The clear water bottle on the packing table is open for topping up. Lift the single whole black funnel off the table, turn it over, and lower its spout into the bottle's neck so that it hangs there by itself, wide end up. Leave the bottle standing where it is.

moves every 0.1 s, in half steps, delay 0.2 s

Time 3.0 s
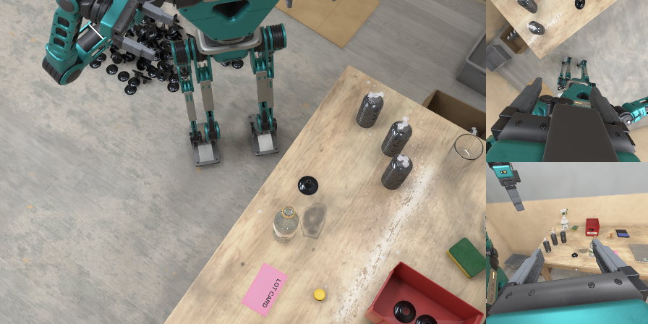C568 R452779439590525465466492406094e376834456 L535774462500600500402500482094e568755518

hold
R504504492
R511512482501498502500
R526526463
R542542441503496501500
R554554431503494503500
R556558432503496503500
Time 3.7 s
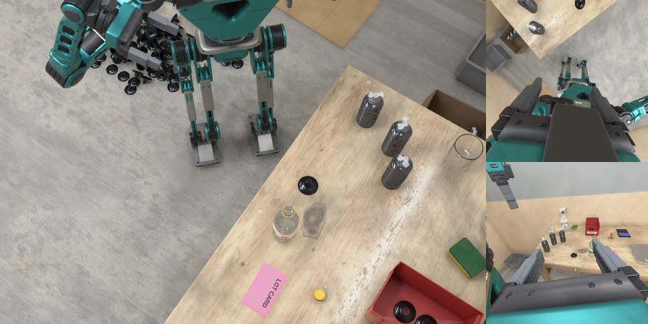C568 R457784431591526467468492406094e380838453 L535774462500600500402500482094e568755518

R556560437503496503500
R557564440501496504500
R558570444501496502500
R558572451503496501500
R559572454503496503500
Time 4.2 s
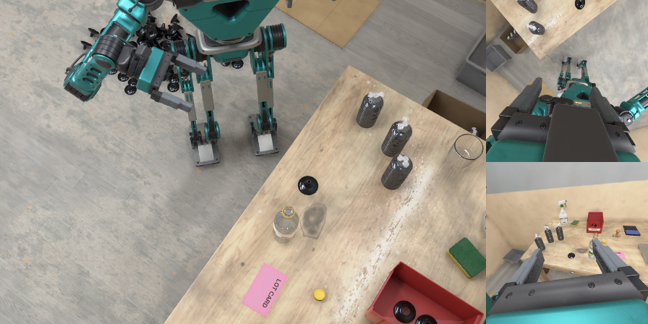C568 R474802413591530472473493404094e389847449 L535774462500600500402500482094e568755518

R560574458501496504500
R560578463501498504500e541540496
R559578467503498503500
R561580473503496501500
R561582475501496502500
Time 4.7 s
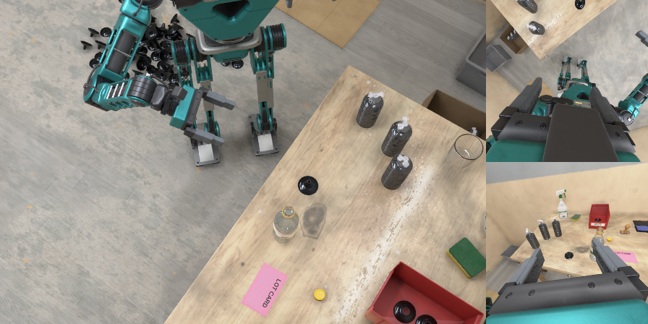C568 R491823402591534477477495403094e400858447 L535774462500600500402500482094e568755518

R560584477501496504500
R559584482503496503500
R558586486503496503500
R559586488503496503500
R558586490503496503500
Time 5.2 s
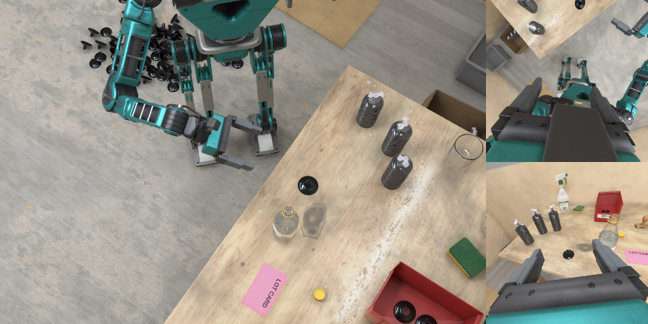C568 R508847397591536482482497402094e411866448 L535774462500600500402500482094e568755518

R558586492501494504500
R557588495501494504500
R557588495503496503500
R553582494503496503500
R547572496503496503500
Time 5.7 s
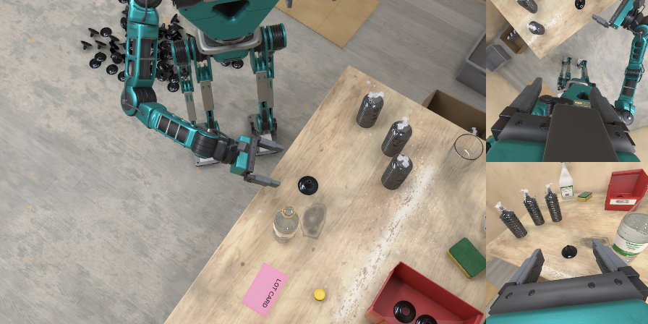C568 R525871395591540488487498401094e423873450 L535774462500600500402500482094e568755518

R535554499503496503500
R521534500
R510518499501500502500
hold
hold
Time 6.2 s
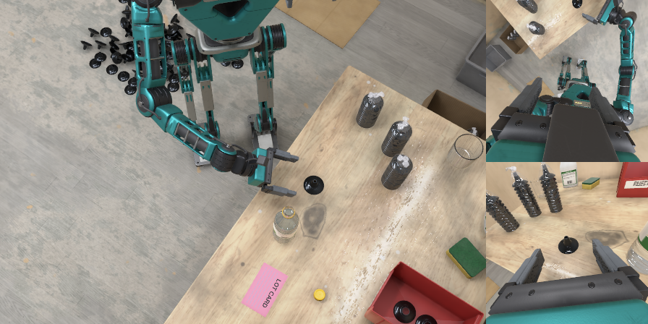C568 R533885395590542491490500400094e432874450 L535774462500600500402500482094e568755518

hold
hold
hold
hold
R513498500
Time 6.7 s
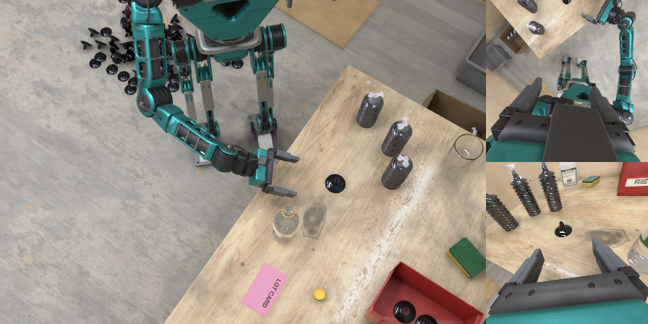C568 R533885395590542491490500401094e432874450 L535774462500600500402500482094e568755518

R527496500e525500499
R542496500500502500500e535498499
R550496499500504500500
R556496499500506500500
R556500499500506500497
R554502498500506500500
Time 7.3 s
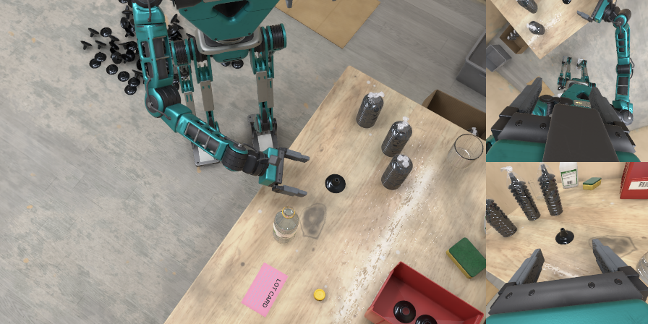C568 R543884395590542489488500401094e441872450 L535774462500600500402500482094e568755518

R554506498498506501488
R554514500498506501500
R550520499500508500491
R539532498500510500500
R529540499500508500500
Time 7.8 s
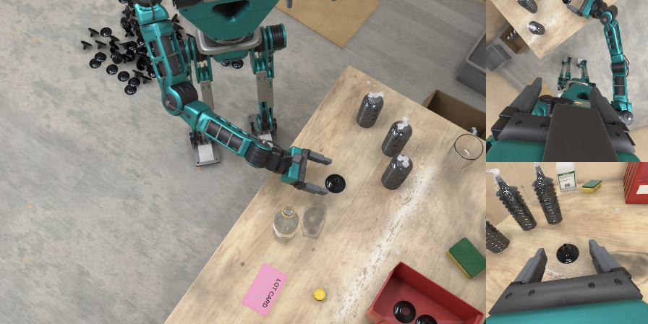C568 R559886395589542484483500402077e454868451 L535774462500600500402500482094e568755518

R516536499500506500500
R506524498
R500514500500502500500
R500506500
hold
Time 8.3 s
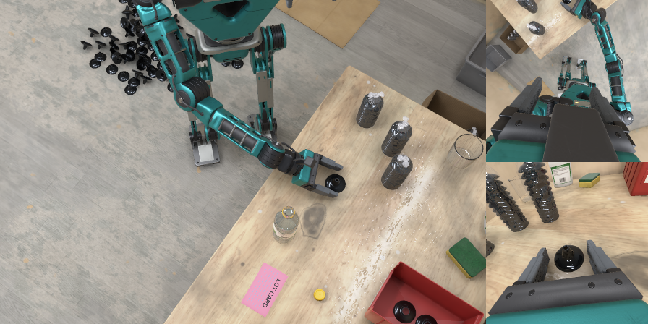C568 R564894394588542479477500403073e459869453 L535774462500600500402500482094e568755518

hold
R499502498500500500460
R500502500500500500460
R500502500500500500460
R500502500500500500460
R500502500500500500460
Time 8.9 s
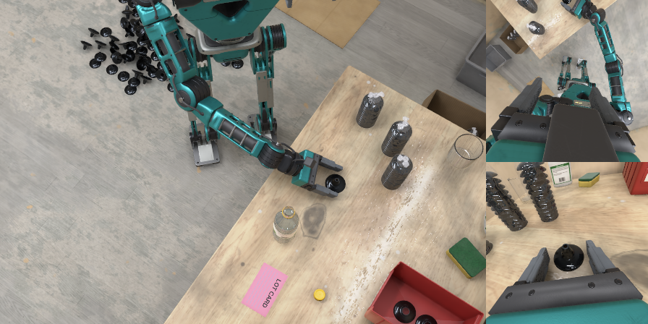C568 R564895395588542479477500403063e459869453 L535774462500600500402500482094e568755518

R500502500501500502490
R500502500501500502490
R500502500500500500490
hold
hold
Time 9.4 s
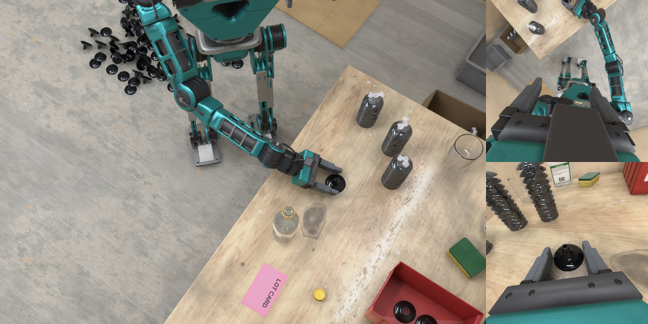C568 R564895394588542479477500403058e459869453 L535774462500600500402500482094e568755518

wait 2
R500490500
R497474499
R492446496499502498500
R483426493502506493500
R470414484515516481500e469510495
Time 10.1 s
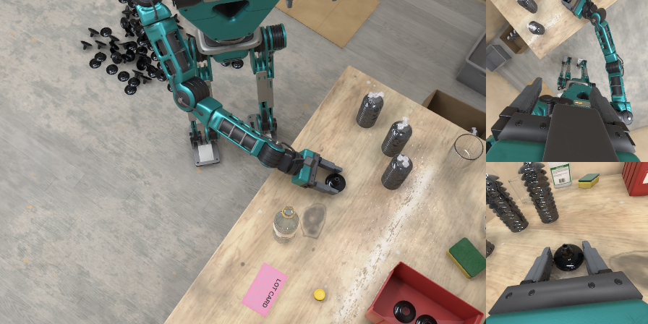C568 R564891394588542479476500403058e457868452 L535775462500600500402500482094e568755518

R461410476530526470500
R456418474545532463500
R454430472554534458500
R453442471557534453500
R456450472558530451500
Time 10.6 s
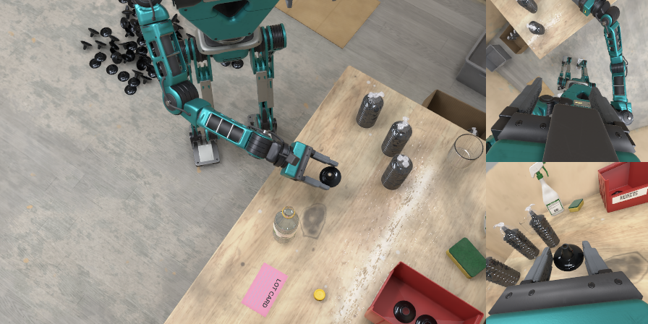C568 R554868389591528468460533415058e449873452 L535774462500600500402500482094e568755518

R458456473559526448500
R461460475559524448500
R461464476559522446500
R461466476556520443500
R463470476555516441500e518514524
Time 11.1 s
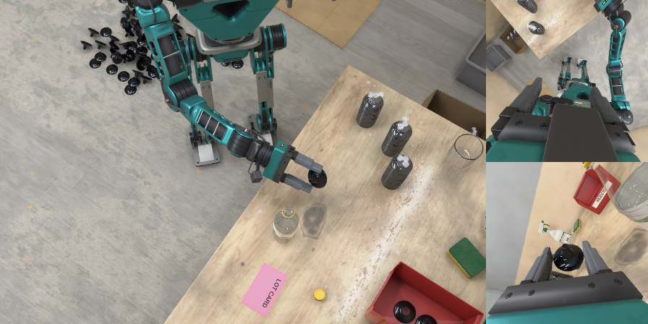C568 R542854381589507454473588461058e452880461 L535774462500600500402500482094e568755518

R466472477555510441500e502508512
R468472477554508439500e500506508
R470474476554506437500e502506508
R474474477551502434500e501504504
R476474476548498433500e503500501
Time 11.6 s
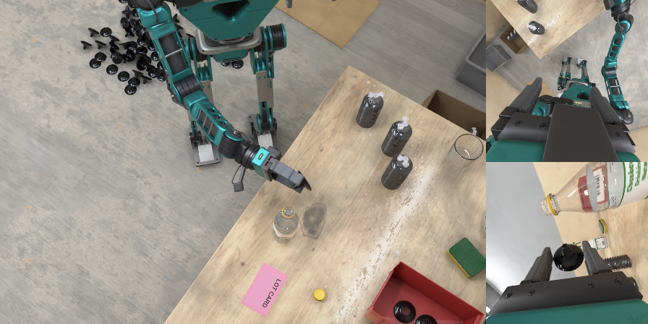C568 R532846374581487442526595515058e454883465 L535775462500600500402500482094e568755518

R476474476546494433500e499496496
R479474473546492431500e497492490
R482474470542490433500
R485476465540488433500e527484494
R492478461533488444500e534474487
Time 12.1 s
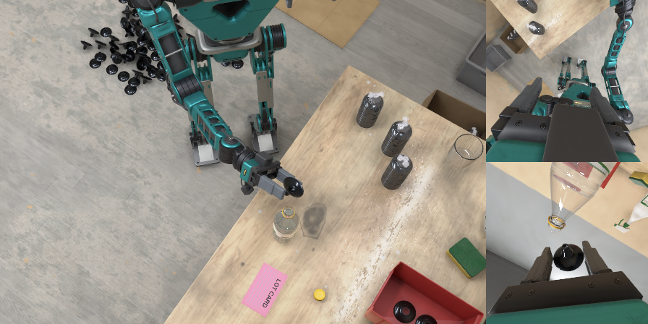C568 R526839367568467435572544553058e455881464 L535774462500600500402500482094e568755518

R500486460523492459500e535468485
R507492469512496477500e527472487
R511498480504500492500e518478490
R505500490501500497500
hold
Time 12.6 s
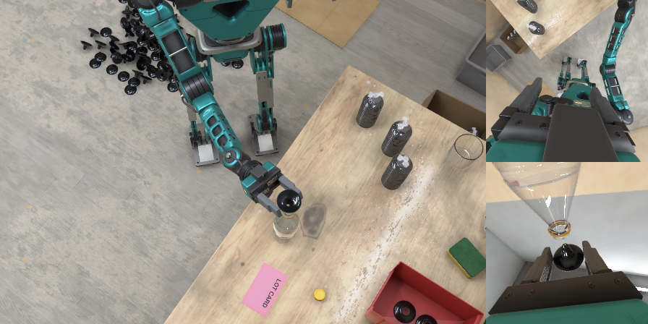C568 R525835357559458431576501564058e463874460 L535775462500600500402500482094e568755518

R500500500
hold
R500500500
R500506500
R498514501
R498522501e494508502
R498528501e492508500
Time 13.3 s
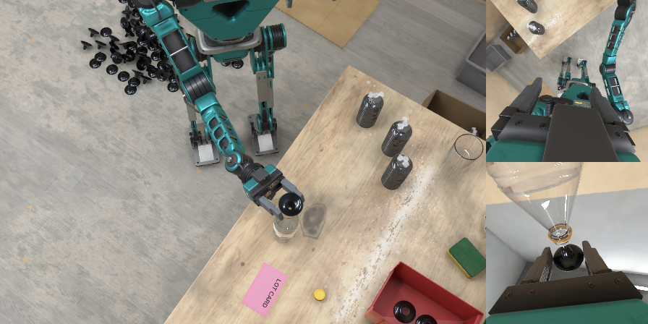C568 R526836356558458431576500565058e464874461 L535774462500600500402500482094e568755518

R500528500e497506503
R500522500e499502504
R500516500e498502501
R500512500e497502499
hold
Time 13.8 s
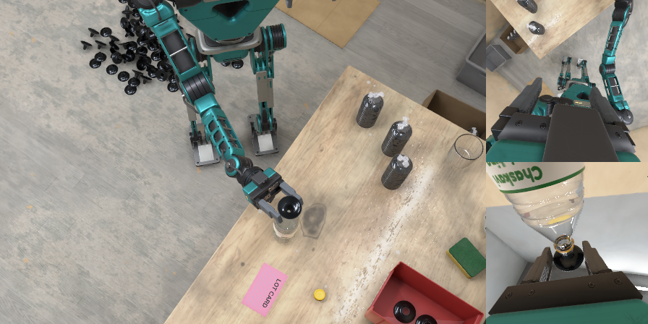C568 R525842357558458431576500564058e463875461 L535774462500600500402500482094e568755518

hold
R500500500500500500513
hold
hold
hold
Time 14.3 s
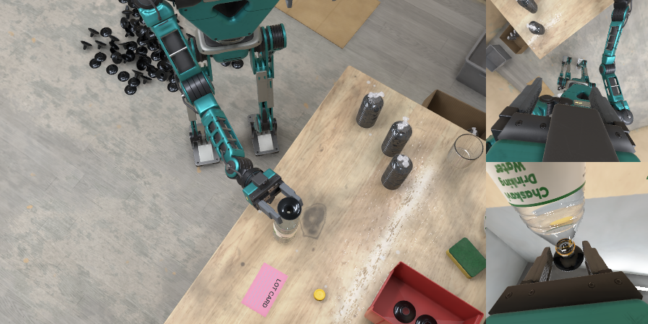C568 R525843356558458431576500564058e463875461 L535774462500600500402500482094e568755518

R500500500
hold
R498500501500500500523
R492500507
R484500517
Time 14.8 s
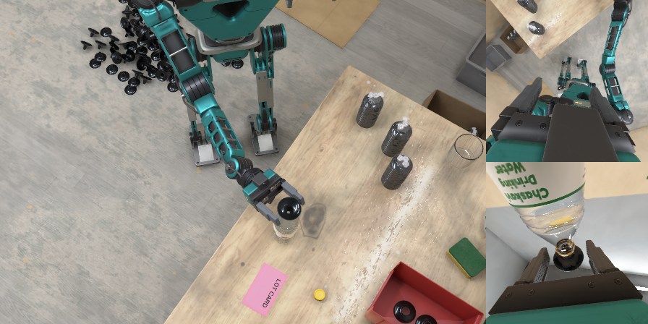C568 R525844357558458431576500565075e463875461 L535774462500600500402500482094e568755518

R471500534
R459500550
R455500556
R455500556500500500500
R455500556
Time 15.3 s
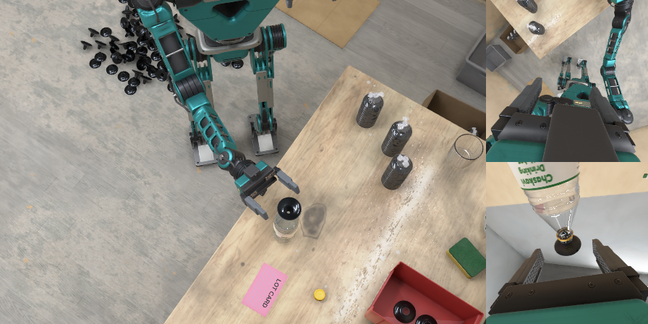C568 R518844365558458431577500564094e450886467 L535774462500600500402500482094e568755518

R456500555
R469498541
R480498523
R490498509
hold
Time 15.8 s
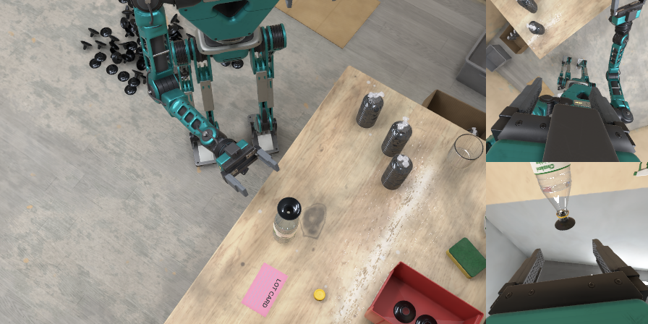C568 R507843379558458430577500564094e433892472 L535774462500600500402500482094e568755518

R500500500
hold
hold
hold
hold
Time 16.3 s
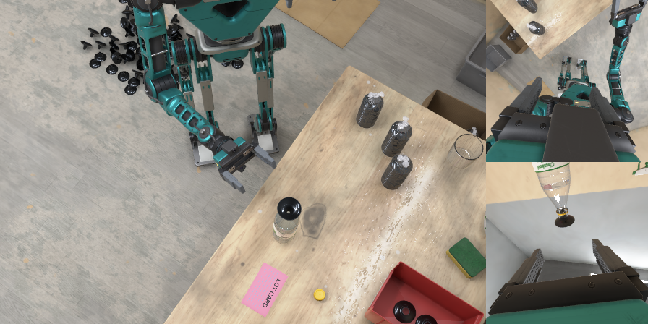C568 R506844379558458431577500564094e432893473 L535774462500600500402500482094e568755518

hold
hold
hold
hold
hold
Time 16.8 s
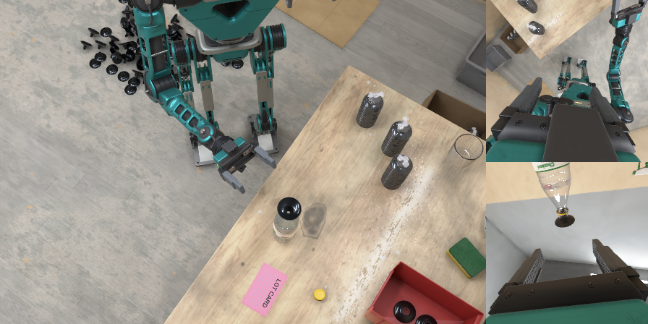C568 R506844379558458431577500564094e432893473 L535774462500600500402500482094e568755518

hold
hold
hold
hold
hold
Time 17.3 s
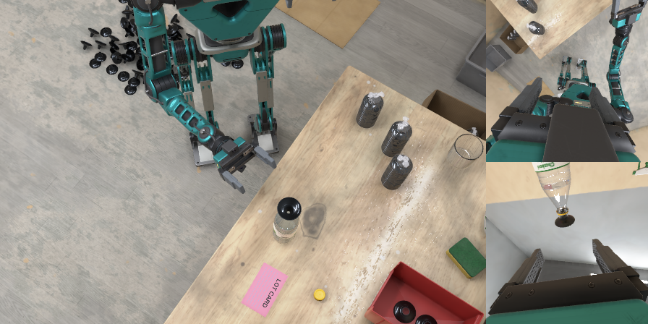C568 R506844379558458431577500564094e432893473 L535774462500600500402500482094e568755518

done
